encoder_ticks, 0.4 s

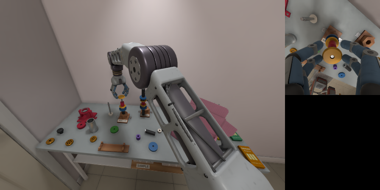R joints -34 50 52 0 78 90, 900 411 995, 1 0 -100, 57 -82 1, 36, tips 19 -27 146, 18 25 146, -18 30 146, -18 -32 147. Torso joints 366. Base. Camera 317 198 1360, 85 8 -52, 9 -100 0
1656,2621,2635,2044,2933,3071,36,19,-27,146,18,25,146,-18,30,146,-18,-32,147,366,0,0,2048

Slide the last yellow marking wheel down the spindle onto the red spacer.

1656,2633,2680,2044,2875,3072,36,19,-27,146,18,25,146,-18,26,146,-18,-27,146,366,0,0,2048
